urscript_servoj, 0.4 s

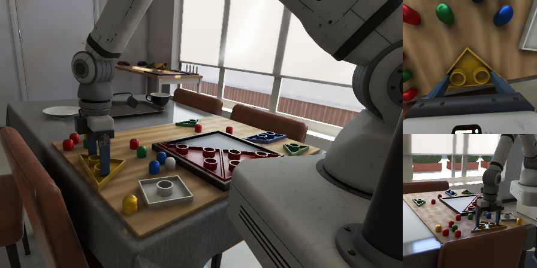R joints -50 48 97 0 35 123, 423 432 38, 0 -1 -100, -95 -30 0, 97. Torso joints 484. Camera -200 398 321, 89 -33 -32, -32 -94 9
servoj([-0.8734, 0.8396, 1.6947, -0.0058, 0.6117, 2.1427])
rq_move(31)
set_torso([0.484])

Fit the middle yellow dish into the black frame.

servoj([-0.8721, 0.8332, 1.6959, -0.0058, 0.6168, 2.1414])
rq_move(66)
